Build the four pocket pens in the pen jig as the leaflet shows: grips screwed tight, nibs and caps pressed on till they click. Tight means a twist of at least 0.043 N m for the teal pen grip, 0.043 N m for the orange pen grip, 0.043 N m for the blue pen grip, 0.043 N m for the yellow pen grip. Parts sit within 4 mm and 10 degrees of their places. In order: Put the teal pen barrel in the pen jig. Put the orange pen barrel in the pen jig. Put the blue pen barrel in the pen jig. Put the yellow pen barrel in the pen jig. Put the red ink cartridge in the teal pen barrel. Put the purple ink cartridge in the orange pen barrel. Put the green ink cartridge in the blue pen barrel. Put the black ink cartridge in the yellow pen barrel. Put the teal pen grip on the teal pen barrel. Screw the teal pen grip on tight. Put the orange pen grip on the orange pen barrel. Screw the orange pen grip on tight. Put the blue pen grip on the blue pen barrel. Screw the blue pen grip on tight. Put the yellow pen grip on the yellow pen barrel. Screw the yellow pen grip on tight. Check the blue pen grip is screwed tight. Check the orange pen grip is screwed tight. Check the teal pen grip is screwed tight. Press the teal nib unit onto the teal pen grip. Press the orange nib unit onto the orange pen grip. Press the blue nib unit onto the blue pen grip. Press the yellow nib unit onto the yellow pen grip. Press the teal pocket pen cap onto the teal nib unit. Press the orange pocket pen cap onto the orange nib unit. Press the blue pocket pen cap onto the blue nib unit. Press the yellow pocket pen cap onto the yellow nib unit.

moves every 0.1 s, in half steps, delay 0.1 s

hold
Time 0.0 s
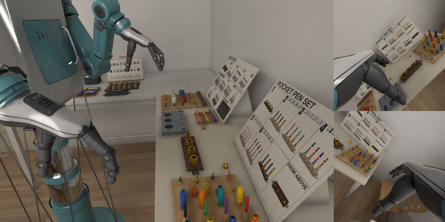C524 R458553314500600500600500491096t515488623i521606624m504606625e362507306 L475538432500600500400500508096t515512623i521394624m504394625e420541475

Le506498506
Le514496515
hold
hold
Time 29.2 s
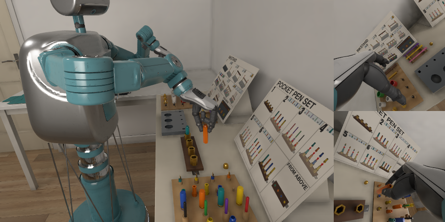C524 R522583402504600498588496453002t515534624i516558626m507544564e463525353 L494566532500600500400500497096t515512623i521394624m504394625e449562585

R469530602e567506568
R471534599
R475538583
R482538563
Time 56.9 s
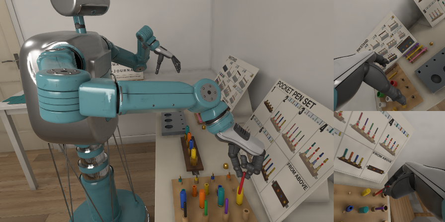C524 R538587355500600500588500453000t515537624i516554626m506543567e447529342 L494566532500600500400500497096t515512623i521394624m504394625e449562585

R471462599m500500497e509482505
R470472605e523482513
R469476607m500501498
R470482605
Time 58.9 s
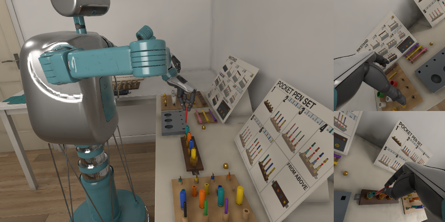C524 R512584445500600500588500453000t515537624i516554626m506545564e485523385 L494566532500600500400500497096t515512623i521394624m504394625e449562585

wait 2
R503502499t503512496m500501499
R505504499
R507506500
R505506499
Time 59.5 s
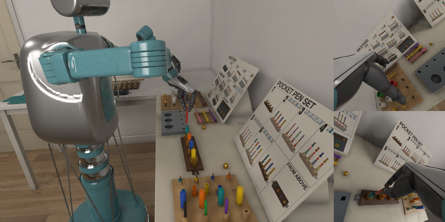C524 R513585444500600500588500453000t516537624i516554626m506546563e485523384 L494566532500600500400500497096t515512623i521394624m504394625e449562585

R503506499
R503508499
R500508500
R500508500
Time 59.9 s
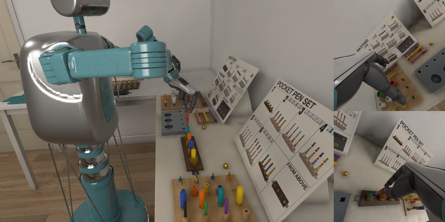C524 R514586444500600500588500453000t516537624i516554626m506546563e485524385 L494566532500600500400500497096t515512623i521394624m504394625e449562585

R500506500
R500506500
hold
R500502500
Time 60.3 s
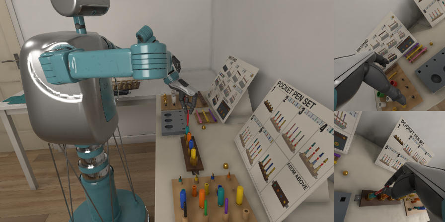C524 R514588444500600500588500453000t516537624i516554626m506546563e485525385 L494566532500600500400500497096t515512623i521394624m504394625e449562585

R500502500
R500504500
R500504500
hold
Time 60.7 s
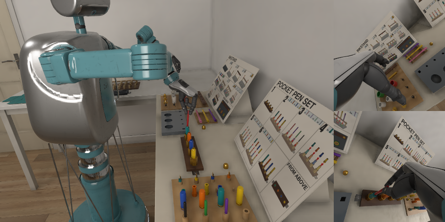C524 R514588444500600500588500453000t516537624i516554626m506546563e485525385 L494566532500600500400500497096t515512623i521394624m504394625e449562585

R500502500
R500504500
hold
hold
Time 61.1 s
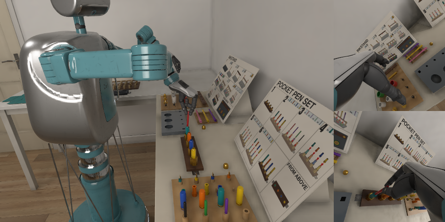C524 R514589444500600500588500453000t516537624i516554626m506546563e485525385 L494566532500600500400500497096t515512623i521394624m504394625e449562585

hold
R497510501
R497522501
R497532501
R497534501
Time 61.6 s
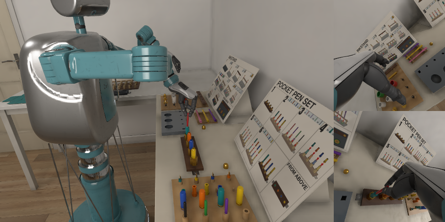C524 R514592444500600500588500453000t516537624i516554626m506546563e485528385 L494566532500600500400500497096t515512623i521394624m504394625e449562585

R496534500
R497534501
R496530502
R497522501t502509498i502490497
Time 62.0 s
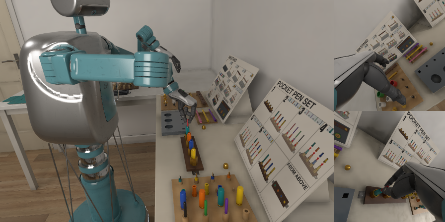C524 R513599445500600500588500453000t516537624i516554626m506546563e485532386 L494566532500600500400500497096t515512623i521394624m504394625e449562585

R497512501t500503499i500497499
R500502500t500499500i500501500
Ri500501500
Rt500499500i500502500
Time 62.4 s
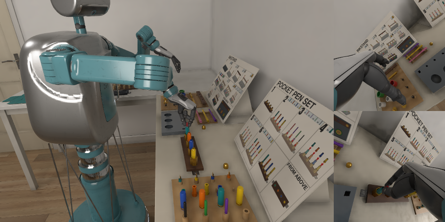C524 R512601445500600500588500453000t516535625i516555626m506546563e485533386 L494566532500600500400500497096t515512623i521394624m504394625e449562585

Rt500498500i500502500
Rt500494499i499507499m500500502
Rt500493499i499508499m500501504
Rt500496500m500499505
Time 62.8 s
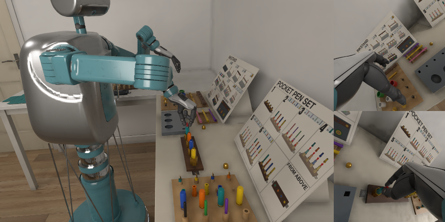C524 R513601445500600500588500453006t516532624i516559625m506546564e485533386 L494566532500600500400500497096t515512623i521394624m504394625e449562585

R500498500t500499500m500498507
R500484500i500501500
R501470498t500501500m500499504
R503464488m500500502
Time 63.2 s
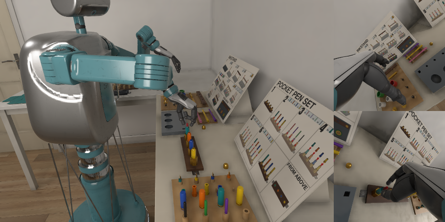C524 R513599445500600500588500453010t516529624i515564625m506544571e485531386 L494566532500600500400500497096t515512623i521394624m504394625e449562585

R504468470m500500502
R508472442m500500502
R513474417
R516478403
